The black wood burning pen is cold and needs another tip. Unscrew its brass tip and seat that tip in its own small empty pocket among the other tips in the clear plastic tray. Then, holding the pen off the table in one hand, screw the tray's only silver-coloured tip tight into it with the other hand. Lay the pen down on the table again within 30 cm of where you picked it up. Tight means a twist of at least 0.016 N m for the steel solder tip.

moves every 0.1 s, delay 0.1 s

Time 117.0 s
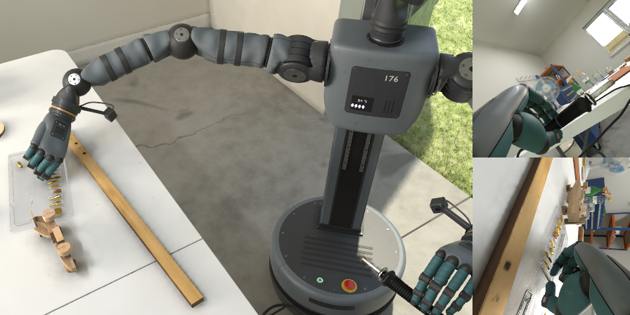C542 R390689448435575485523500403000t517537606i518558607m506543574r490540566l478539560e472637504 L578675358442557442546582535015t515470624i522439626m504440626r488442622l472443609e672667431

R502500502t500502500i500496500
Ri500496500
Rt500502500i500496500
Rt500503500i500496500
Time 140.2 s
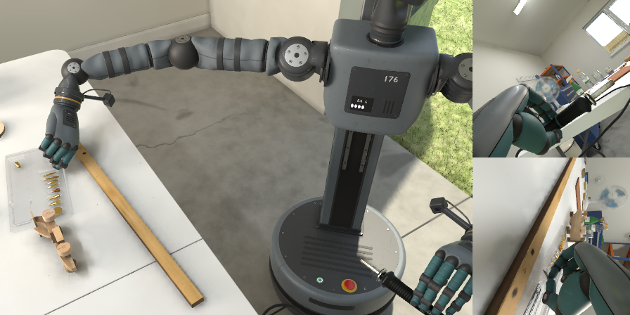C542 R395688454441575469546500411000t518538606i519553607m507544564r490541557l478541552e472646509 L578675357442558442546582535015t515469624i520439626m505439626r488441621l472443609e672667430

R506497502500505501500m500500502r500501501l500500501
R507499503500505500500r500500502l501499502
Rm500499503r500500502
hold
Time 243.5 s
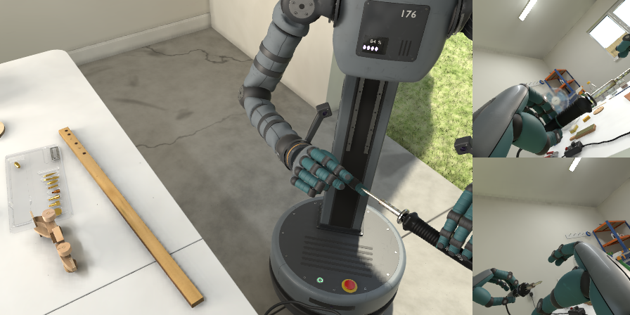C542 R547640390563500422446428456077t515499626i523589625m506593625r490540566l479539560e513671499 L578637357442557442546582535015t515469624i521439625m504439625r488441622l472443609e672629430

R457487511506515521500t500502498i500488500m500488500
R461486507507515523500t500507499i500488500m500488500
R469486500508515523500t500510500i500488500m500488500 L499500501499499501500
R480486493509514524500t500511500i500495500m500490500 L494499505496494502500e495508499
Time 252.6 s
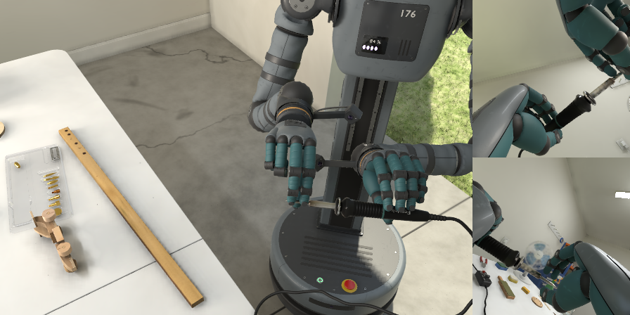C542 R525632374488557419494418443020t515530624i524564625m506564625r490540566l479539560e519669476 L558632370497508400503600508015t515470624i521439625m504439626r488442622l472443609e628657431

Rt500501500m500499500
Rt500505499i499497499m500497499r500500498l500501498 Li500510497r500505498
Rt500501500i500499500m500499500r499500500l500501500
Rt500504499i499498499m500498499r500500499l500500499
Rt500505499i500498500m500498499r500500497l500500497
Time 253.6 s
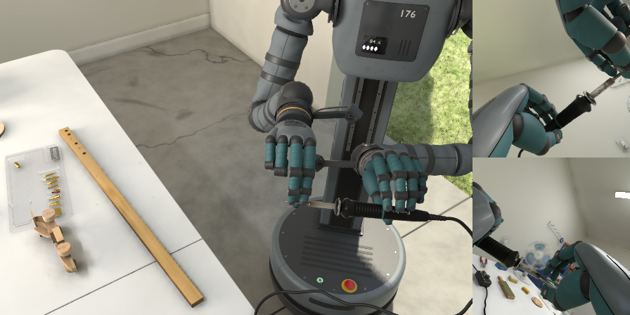C542 R525632374488557419494418443013t515533624i523562625m506562625r490540565l479539559e519669475 L558632370497508400503600508016t515470624i522439625m504440626r487442622l472443609e628657431

Rt500498501i501500500m500501500r500500501l500500501
Rt500497501i500501501
Rm500501501
hold
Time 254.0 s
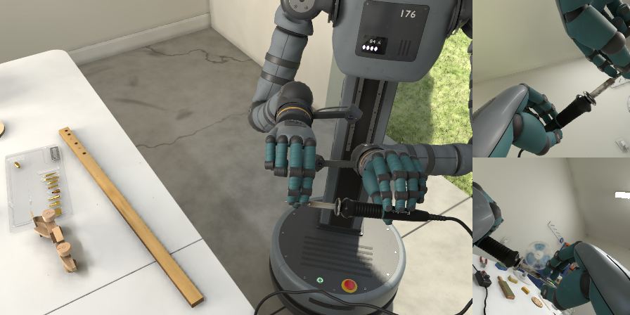C542 R525632374488557419494418443015t515532624i523562626m506562625r490540566l478539560e519669476 L558632370497508400503600508016t515470624i522439625m504440626r487442622l472443609e628657431

hold
Rt500505500i500494500m500495500
hold
Rt500505500i500493500m500495500
Rt500505500i500493500m500495500
Rt500504500i500494499m500495500
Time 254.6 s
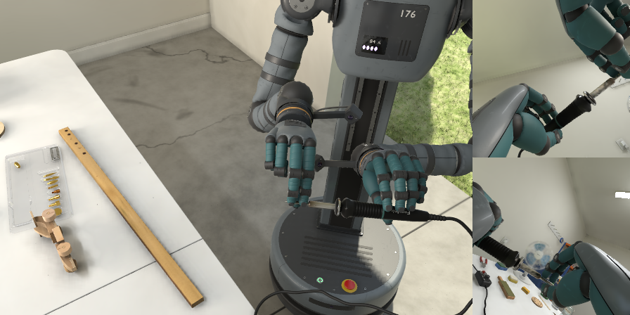C542 R525632374488557419494418443004t515537624i524556626m506557625r490540566l478539560e519669476 L558632370497508400503600508016t515470624i522439625m504440626r487442622l472443609e628657431

Ri500497499m500495500
Rt500504498i499496498m500499499r500500499l501501499
Rt501509497i499495498m500498498r500500497l501501498
Rl501500497
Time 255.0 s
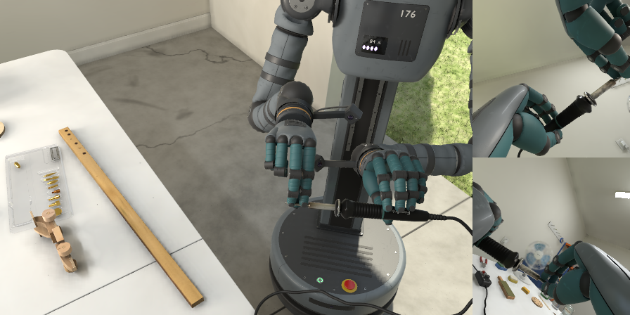C542 R525632374488557419494418443000t515538624i524553626m506554625r490540565l479539559e519669475 L558632370497509400503600508016t515470624i522440625m504440625r487442622l472443609e628657431

Ri499495499r500500497l500500497
Rr500500497
Ri498494498r500500497l500500498
Ri499495498m500498499r500500497l501501498
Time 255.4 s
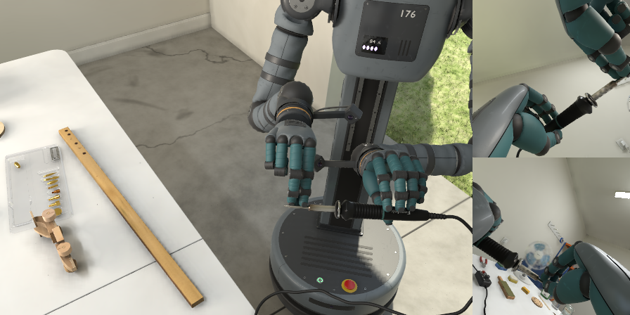C542 R525632374488557419493418443000t515542623i524551626m506552624r490540561l479539556e519669475 L558632370497509400503600508016t515470624i522440625m504440625r487442622l472443609e628657431

Rr500500497l501501498
Rl500501498
Rr499501498
Rl500501498
R501498503t500503499i499498499m499500500r500501500l500500499
R502495508t500496500i500505500m500506501r500500502l500500502 Lt501480494i499509497m500504499r501506497
R503492512t500489501i501511501m500512501r500499506l501498506
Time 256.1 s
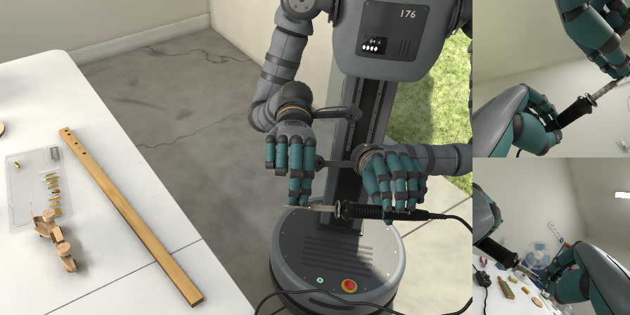C542 R525631375488557419494418443000t515542623i524550625m506552624r490541558l479541552e519669476 L558632370497508400503600508016t515470624i522440625m504440625r487442622l472443609e628657431

R503491513t500486501i500514500m501513501l500499505
R502493510r500500504l500500503 Lt501479493r501504498
Rr500500502l500500502
Rm500501500r500500502
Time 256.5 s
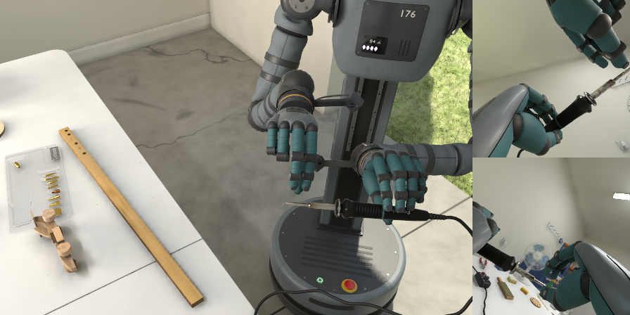C542 R526628379488557419493418443021t515529624i524564625m507565625r490540564l478540558e518669476 L558632370497508400503600508016t515470624i521440625m504440626r488442621l472443609e628657431

hold
Lr500503498
Rt500499501i500502501m500499500
Rt500491502i499512503m499491494
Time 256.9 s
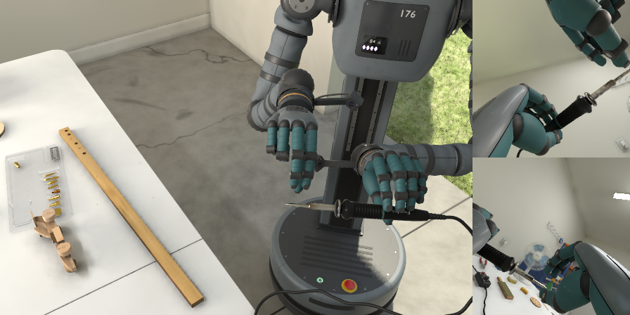C542 R526628379488557419494418443023t515528625i524566625m507566625r490540566l479539559e518669476 L558632370497509400503600508015t515470624i521440625m504440626r488442621l472443609e628657431

Rt500477502i498526502m498479476
Rt500467499i495532499m499478459 Lm500504498r501502499
Rt500469497i495528496m500488462
Ri494516496m501499476
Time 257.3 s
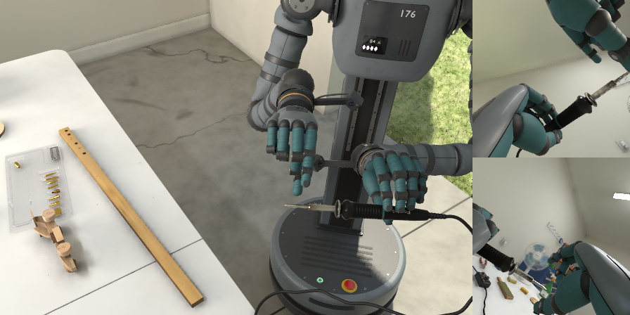C542 R526628379488557419494418443053t515501626i521595627m505543592r490540566l479539559e518669476 L558632370497509400503600508016t515470624i521440625m504440626r488441621l472443609e628657431

Ri495506498m501501489
hold
Rm500500497
R499500501499498498500t500509501i500496501
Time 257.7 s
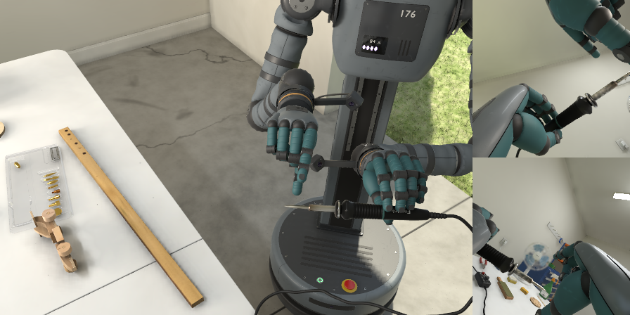C542 R526628379488557419494418443070t515488623i515604624m506543575r490540566l479539559e518669476 L558632370497509400503600508016t514470624i521440625m504439626r488441621l472443609e628657431

R497501501498493496500t500515501i500491501
R495502501497489494500t500515501i500488501
R494501501497488493500t500512500i500493499
R495501500497488493500t500513500
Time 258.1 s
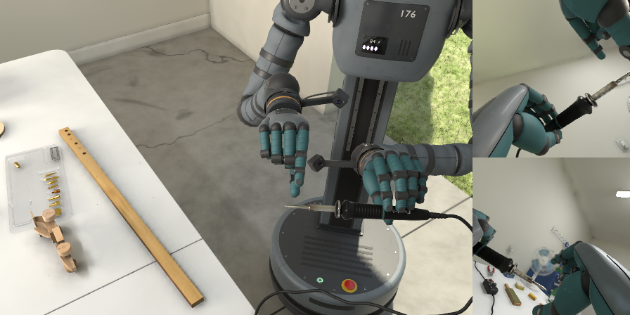C542 R524629379502555416494417445049t515503624i515591627m506544574r490540566l479539559e513668480 L558632370497508400503600508016t514470624i521440625m504439626r488441621l472443609e628657431

R495502500497488493500t500514500i500495499
R495502500497488493500t500513500i500490500
R495501500496488493500t500510500i500488500
R496501500496488493500t500508500i500489500
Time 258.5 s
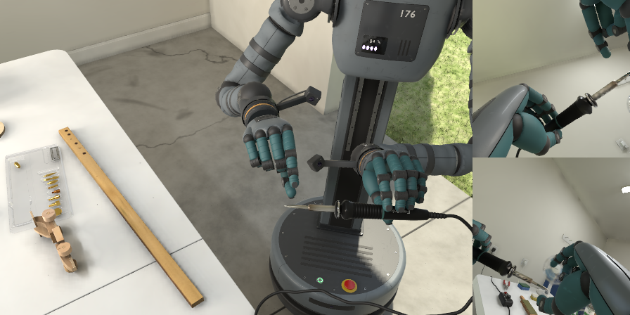C542 R522630379526549416495414449028t515520624i515581626m506544574r490540566l479539559e497660487 L558632370497508400503600508016t514470624i521440625m504439626r488441621l472443609e628657431

R496501500497488493500t500508500i500488500
R497501500497488493500t500508500i500488500 Lt502480494m500505498r500502499
R497501500497490494500t500500499i500497500
R495501500496492494500t500499500i500498500e473455496
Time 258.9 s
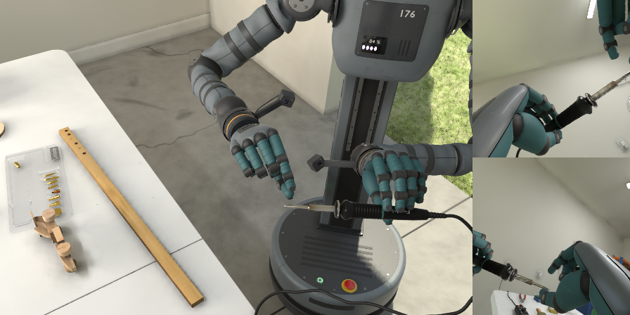C542 R521630378543542420495413452014t515528625i515569626m506543574r490540566l479539559e485648490 L558632370497508400503600508015t514470624i521439625m504439626r488441621l472443609e628657431

R495502500494492495500t500499500i500498500e484468493
R498503501492493497500t500505500i500493499m500500499r500500499e495485491
R502503501490495499500t500501500i499498499m501500500r500500501
R504504500488497500500t500501500i500498500r500500501
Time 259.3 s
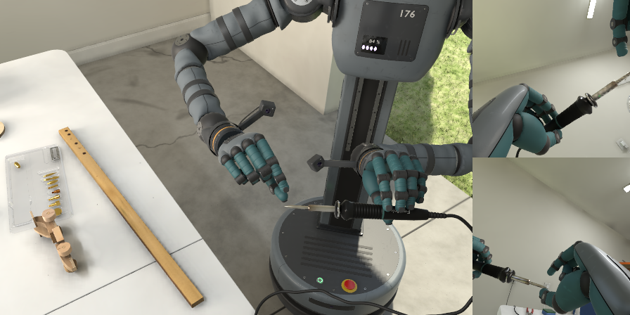C542 R519631378554529421495408462010t515529624i515565625m506543574r490540566l479539559e477635487 L558632370497508400503600508016t514470624i521439625m504439626r488441621l472443609e628657431

R505504499487499501500t500504499i500495499m500500499r500500499l500500499
R504504499487500501500t500499500i500501500m499500500r500501500l500500501
R503504499486500501500t500504499i500497499r500500499l501500500 Lt503480493r500501500
R504504499486500502500t500499501i500501501m500500501r500500501l500500501
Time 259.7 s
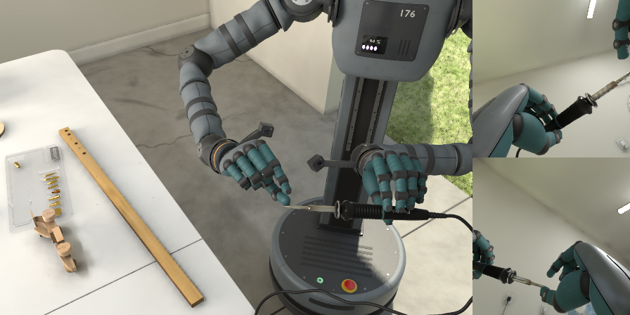C542 R520633377554513417496402482009t515530624i515564625m506543574r490540566l479539560e481641483 L558632370497509400503600508015t514470624i521439625m504439626r488441621l472443609e628657431

R505504499488501502500t500501500i500499500
R504503498490500501500t500505499i500495499m500500498r500500498l500500498
R504502497492500501500t500499500i499500500m500500501r499500500l501500500
R504501497495500500500t500499501m500500501r500500501 Lt502481494i499511496m501506497r500502499
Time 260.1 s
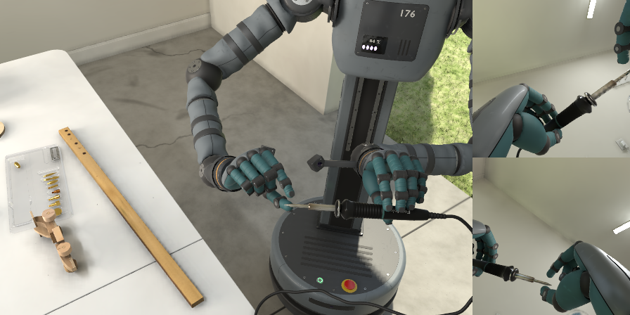C542 R521634376554502416498400496005t515532624i516561625m506543573r490540565l479539559e485644479 L558632370497509400503600508015t515469624i521439626m504439626r488440621l472443609e628657431

R504500496497500500500t500497501r500500501l500500501
R505499496i500501500
R505499496
R504499496
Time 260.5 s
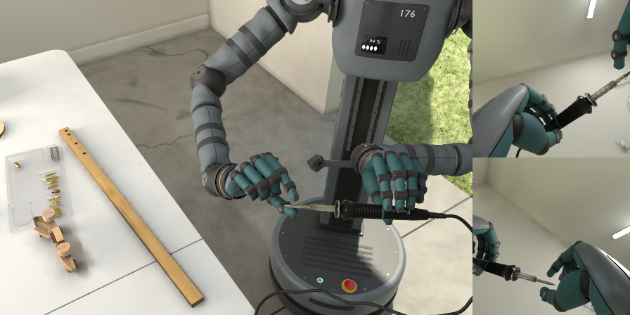C542 R523634374554499416498400501009t515530624i515563625m506543574r490540566l479539560e488646475 L558632370497508400503600508015t515470624i521439625m504439625r488441621l472443609e628657431

hold
hold
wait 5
R501500502t500504500i500497500
Rt500504499m500500499 Li500510497r500501500
